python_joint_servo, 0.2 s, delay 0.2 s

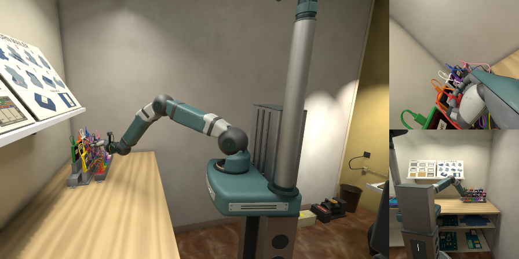R joints 30 63 76 -44 91, 783 -377 183, 99 13 -6, 12 -99 -6, 1, tips 16 36 107, 18 59 109, 7 45 63. Torso joints 650. Base. Camera 251 696 501, -6 -98 -20, -100 6 3
arm.servo_j([0.521, 1.104, 1.322, -0.770, 1.587])
arm.gripper.move(0.001)
arm.move_thumb(0.016, 0.036, 0.107)
arm.move_index(0.018, 0.059, 0.109)
arm.move_middle(0.007, 0.045, 0.063)
torso.move(0.650)
base.move(0.000, 0.000, 0.000)

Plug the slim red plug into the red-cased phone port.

arm.servo_j([0.520, 1.071, 1.429, -0.872, 1.553])
arm.gripper.move(0.000)
arm.move_thumb(0.018, 0.044, 0.103)
arm.move_index(0.020, 0.050, 0.104)
arm.move_middle(0.007, 0.045, 0.062)
